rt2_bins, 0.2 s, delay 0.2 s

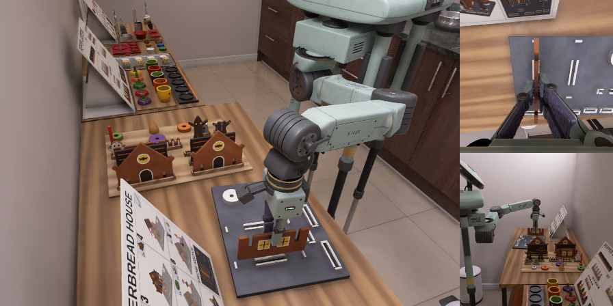R 720 318 101, -1 0 -100, -48 -88 0, 7. Base. Camera 1081 579 618, -53 -61 -59, -77 64 3

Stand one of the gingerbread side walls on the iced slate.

0 128 128 128 128 128 128 237 128 128 128
